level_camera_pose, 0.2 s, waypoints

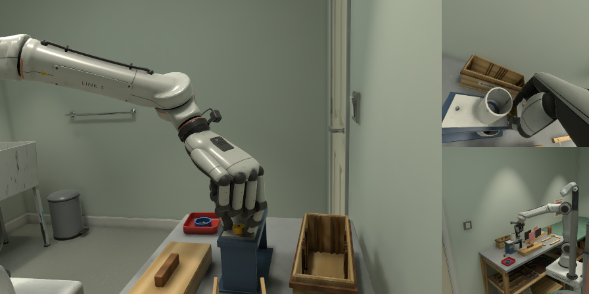R 19 285 646, 1 100 0, 77 -1 -64, 14, tips 18 42 176, 23 90 178, 10 63 90, -14 60 81, -31 59 73. Camera 1245, -1 19 98, 100 6 0
R505571411501600500577499436014t500500500i500500500m500500500r500500500l500500500

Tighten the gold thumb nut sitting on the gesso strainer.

R505571411501600500577499436024t504493501i498508500m499499507r500498507l501498505
